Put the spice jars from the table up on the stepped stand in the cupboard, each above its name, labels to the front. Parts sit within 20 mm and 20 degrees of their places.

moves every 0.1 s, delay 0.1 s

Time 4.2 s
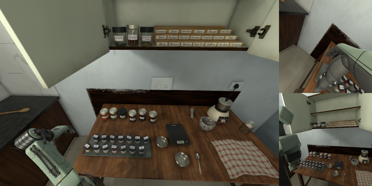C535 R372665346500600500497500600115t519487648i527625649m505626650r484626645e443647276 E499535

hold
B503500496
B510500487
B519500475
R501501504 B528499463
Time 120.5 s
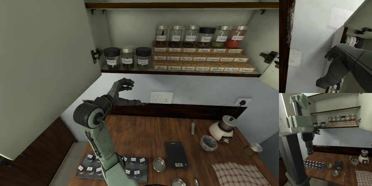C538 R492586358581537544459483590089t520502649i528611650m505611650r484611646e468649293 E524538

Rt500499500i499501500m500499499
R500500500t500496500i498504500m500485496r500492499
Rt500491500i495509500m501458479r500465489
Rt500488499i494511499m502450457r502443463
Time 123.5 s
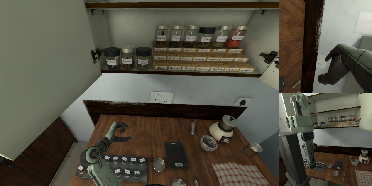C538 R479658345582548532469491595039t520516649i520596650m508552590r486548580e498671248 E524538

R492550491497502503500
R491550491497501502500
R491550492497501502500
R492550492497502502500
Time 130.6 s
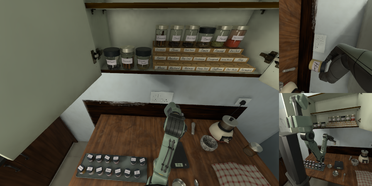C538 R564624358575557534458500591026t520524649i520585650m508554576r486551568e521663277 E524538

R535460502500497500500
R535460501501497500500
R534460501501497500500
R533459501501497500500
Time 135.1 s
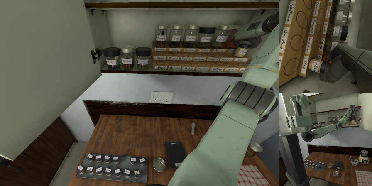C538 R646535406566557549441500580028t520523649i519586650m508554576r486551568e579552309 E524538

Rt500500499i500501500
Rt500499500i500501500
Rt500495500i500505500m500500501r500500501
Rt500493500i500509500m500499506r500498506
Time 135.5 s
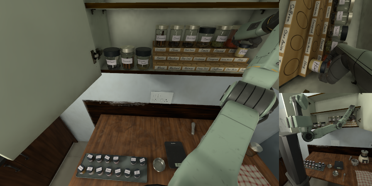C538 R646535406566557549441500580030t520521649i519588650m508554576r486551568e579552309 E524538

Rm500498509r500499506
Rt500497500m500498509r500499507
Rm500500507r500499506
Rr500499505
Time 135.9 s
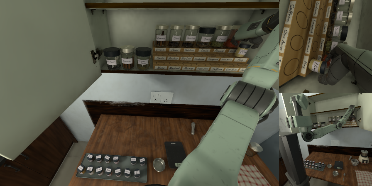C538 R646535406566557549441500580039t519515649i519596650m508552586r486550575e579552309 E524538

Rm500501503r500499503
hold
Rr500500501
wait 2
R494500495
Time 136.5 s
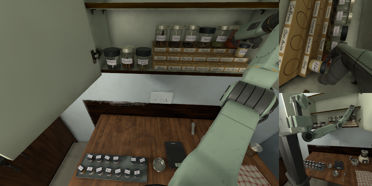C538 R646535406566557549441500580040t520515649i519596650m508553589r486549580e579552309 E524538

R487501490
R481503485
R478504482500500501500
R477506478
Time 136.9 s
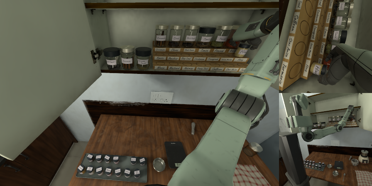C538 R639536400566557549441500580040t520515649i519596650m508553589r486549580e580561310 E524538

R476509474501499501500
R475511472
R474514469501499501500
R473516467501499502500
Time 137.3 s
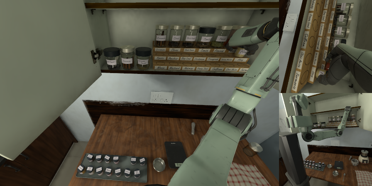C538 R628539389565556551440498580040t520515649i519596650m508553589r486549580e581577310 E524538

R471519466501498502500
R470522464501498502500
R469526465501498502500
R468528468501499501500
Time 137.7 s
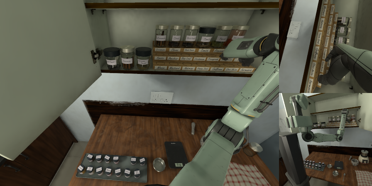C538 R615548374563555554438494578040t520515649i519596650m508553589r486549580e581594305 E524538

R468532472501499501500
R468535478
R467538485500499502500
R467541491
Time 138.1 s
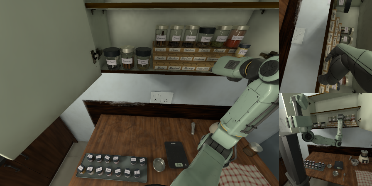C538 R601562363562554556437492577040t520515649i519596650m508553589r486549580e577612300 E524538

R466542496
R465542499
R464541501498500501500
R464540503497500501500
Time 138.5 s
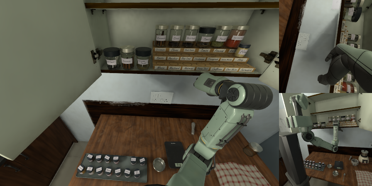C538 R586581361562555557437492577040t520515649i519596650m508553589r486549580e565630297 E524538

R464539503496501501500
R464538503496501501500
R462537503496500501500
R461536503496500501500
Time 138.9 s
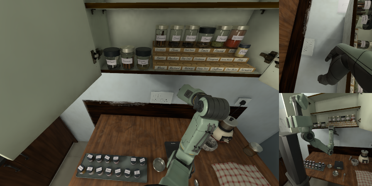C538 R570598362562558553438495578040t520515649i519596650m508553589r486549580e548644296 E524538

R461536503496500501500
R462536504496501501500
R461535504496501501500
R460535503497500500500
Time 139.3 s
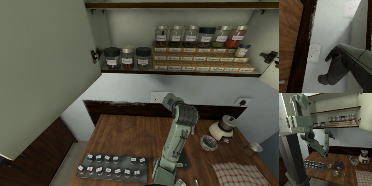C538 R553614364562562549439499579040t520515649i519596650m508553589r486549580e530655290 E524538

R460535501497500500500
R460534500497500501500
R459533499498500501500
R458532497498499501500
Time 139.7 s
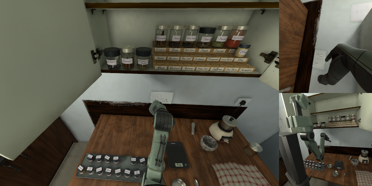C538 R536629364562564545439502579040t520515649i519596650m508553589r486549580e515663279 E524538

R457531494
R457530492
R457530490500500501500
R457529489
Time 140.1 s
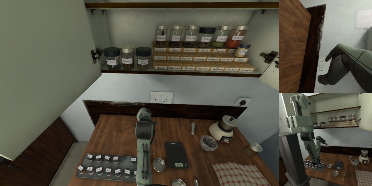C538 R517643361561565545439503579040t520515649i519596650m508553589r486549580e505669264 E524538

R457528488500499501500
R457529488
R457529488500499501500
R456529489
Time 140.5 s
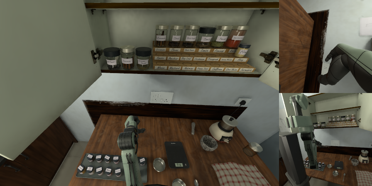C538 R497656356561566545439503579040t520515649i519596650m508553589r486549580e503671249 E524538

R457528489
R457528489501499501500
R456529490
R456529490
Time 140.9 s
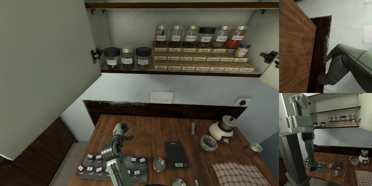C538 R478668351560566546439502579040t520515649i519596650m508553589r486549580e505671242 E524538

R456529490
R456529491
R457529492
R457529492
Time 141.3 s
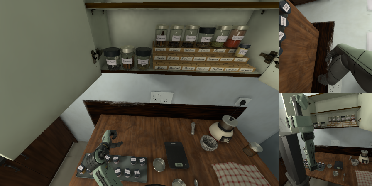C538 R459681347560565546438501579040t520515649i519596650m508553589r486549580e503671243 E524538

R456529491501500501500
R456529492
R457530492
R457530493
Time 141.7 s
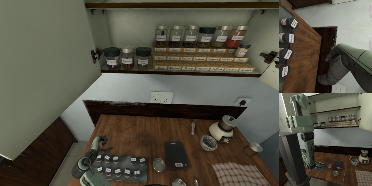C538 R439694343560565546439500579040t520515649i519596650m508553589r486549580e497671247 E524538

R457530493
R457530493500500500500
R458530494
R459529494
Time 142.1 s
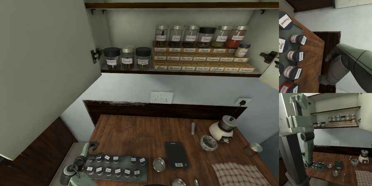C538 R420708340561564546439500579040t520515649i519596650m508553589r486549580e484669252 E524538

R461529494
R463527495
R468524496500500500500
R473520496
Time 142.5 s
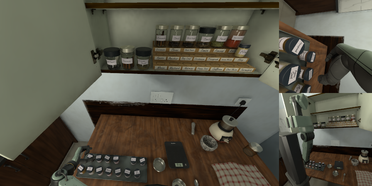C538 R403720338561564546439500580040t520515649i519596650m508553589r486549580e469663256 E524538

R481514497
R492506499
hold
hold
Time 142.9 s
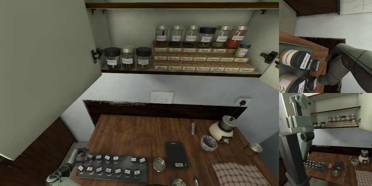C538 R397725337562564546440500580040t520515649i519596650m508553589r486549580e459658259 E524538

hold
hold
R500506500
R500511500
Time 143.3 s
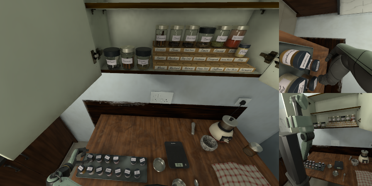C538 R397725337561564546439500580040t520515649i519596650m508553589r486549580e459658259 E524538

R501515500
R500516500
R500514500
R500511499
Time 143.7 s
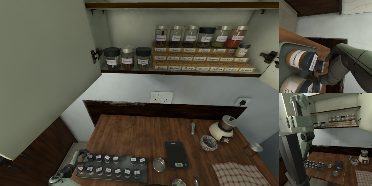C538 R397732337561564546439500580040t520515649i519596650m508553589r486549580e456657260 E524538

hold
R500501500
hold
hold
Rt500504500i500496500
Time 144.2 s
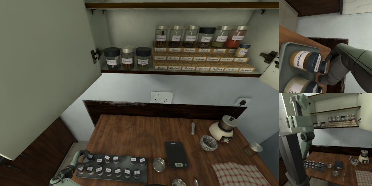C538 R397734337561564546439500580040t520515649i519596650m508553589r486549580e455656260 E524538

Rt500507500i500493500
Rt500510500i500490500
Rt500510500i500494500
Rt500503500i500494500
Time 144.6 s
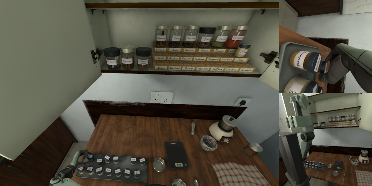C538 R397734337561564546439500580028t520523649i519588650m508553589r486549580e455656260 E524538

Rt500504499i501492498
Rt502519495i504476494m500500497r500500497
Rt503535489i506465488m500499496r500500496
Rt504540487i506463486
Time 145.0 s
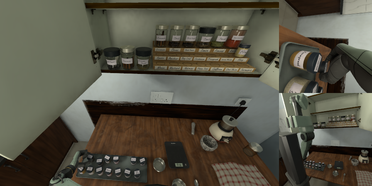C538 R397734337561564546439500580025t520524648i520585649m508553588r486549578e455656260 E524538

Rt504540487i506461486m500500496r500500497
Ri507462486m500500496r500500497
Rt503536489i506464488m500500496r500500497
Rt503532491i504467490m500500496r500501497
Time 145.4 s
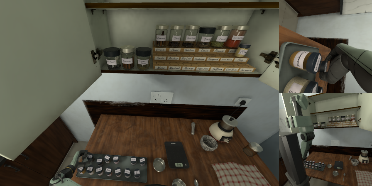C538 R397734337561564546439500580024t520526648i520585650m508552583r487549574e455656260 E524538

R500495500t502527493i504472492m500500496r500501497
R500487500t502523495i504476494m500500496r500501497
R501477501t502520496i503479495r500501497
R503468502t502517497i503482496m500501498r500501497
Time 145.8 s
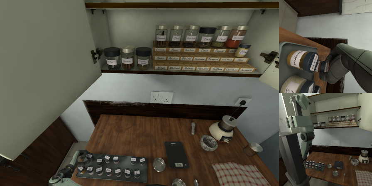C538 R397730337561564546439500579025t520525648i520585650m508552578r486550570e457657259 E524538

R507463504500499501500t501516497i502484496r500501498
R513462505t501519496i502482496m500501499r500501499
R521463506t502522495i503479495m500501499
R528465508501499499500t502525494i504477494
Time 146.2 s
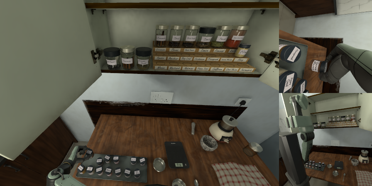C538 R401714338559565547438500579026t520524648i520585650m508554576r486551568e465662257 E524538

R535467509t502526494i504476493
R541468509501499499500i504475493
R544469509500499499500
R546471509500499499500
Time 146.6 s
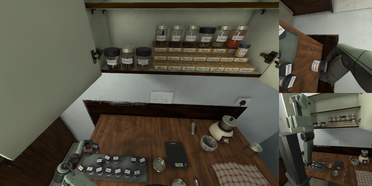C538 R417700342559565548436500577026t520525648i520585650m508554576r486551568e479667254 E524538

R546472509501499499500
R546473510501499499500
R547473510500499499500
R547473510500499499500
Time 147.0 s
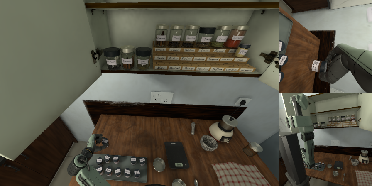C538 R437687347557565550435500576026t520525648i520584650m508554576r486551568e492670250 E524538

R547473510501499499500
R547473510501499499500
R547474509500499499500
R547474509500499499500
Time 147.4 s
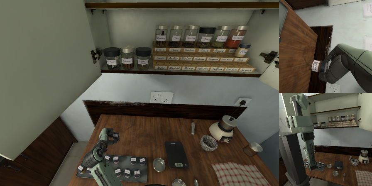C538 R458675351556565551433500574026t520525648i520584650m508554576r486551568e501671245 E524538

R546473510501499499500
R546473511500499499500
R547474511500499500500
R547473510500499500500
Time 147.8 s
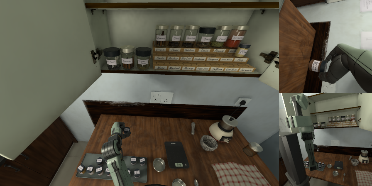C538 R478664356555565553431500572026t520525648i520584650m508554576r486551568e504671243 E524538

R547472510500499499500
R546472510500499499500
R546473511500499500500
R546473510500499500500
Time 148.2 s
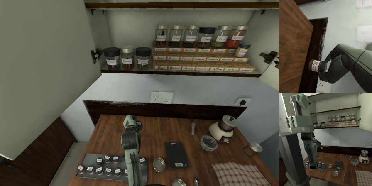C538 R499652360554565554429500570026t520525648i520584650m508554576r486551568e503671249 E524538

R547472509500499499500
R546471508500499499500
R546470507500499500500
R545470505500499500500
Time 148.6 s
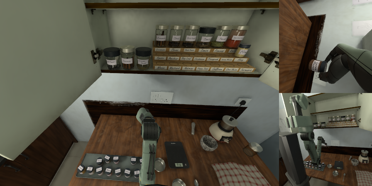C538 R519639364552565556427500568026t520525648i520584650m508554576r486551568e507669263 E524538

R545469503
R545468502500499499500
R545468502
R545468501500499500500
